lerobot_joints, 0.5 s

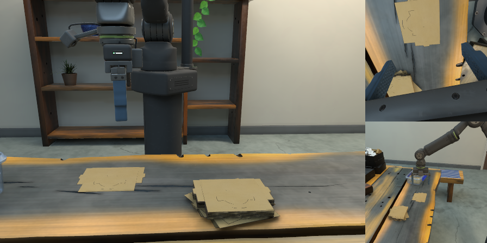R joints -39 53 70 0 57 75, 510 403 150, 0 0 -100, -58 -81 1, 110. Camera 829 850 268, -72 -64 -26, -66 75 1
{"j1.pos": -39.5, "j2.pos": 53.0, "j3.pos": 70.1, "j4.pos": -0.1, "j5.pos": 57.2, "j6.pos": 75.0, "grip.pos": 100}

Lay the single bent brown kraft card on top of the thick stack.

{"j1.pos": -37.8, "j2.pos": 61.6, "j3.pos": 66.7, "j4.pos": 0.2, "j5.pos": 51.7, "j6.pos": 82.6, "grip.pos": 100}
